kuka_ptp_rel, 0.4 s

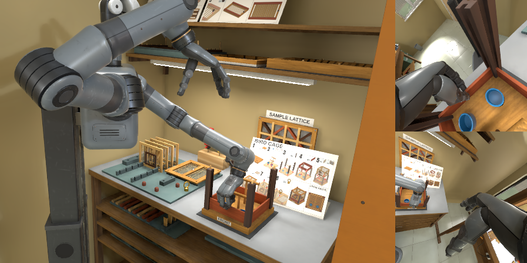R joints 99 138 -52 139 -58 82 -149, 301 -241 1440, 0 0 -100, 100 0 0, 96, tips 17 -13 122, 29 106 123, 6 107 125, -18 107 121. L joints 49 23 -64 72 82 -82 -98, 500 28 918, 16 8 -98, 84 51 18, 1, tips 21 -31 125, 24 -50 121, 6 -48 119, -12 -33 68. Torso joints 856. Camera 94 -1092 1588, 22 93 -29, 98 -21 6

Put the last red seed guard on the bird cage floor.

R: PTP_REL {A1 -0.11, A2 -0.17, A3 0.04, A4 -0.07, A5 -0.08, A6 -0.03, A7 0.08}
L: PTP_REL {A1 -0.22, A2 -0.70, A3 -0.24, A4 -1.56, A5 -0.22, A6 0.54, A7 -0.96}
L: GRIP(0.0)
L: SET_thumb({thumb_x -1.0, thumb_y 8.3, thumb_z 2.0})
L: SET_index({index_x 0.6, index_y -3.3, index_z 1.5})
L: SET_middle({middle_x 0.0, middle_y -3.1, middle_z 1.6})
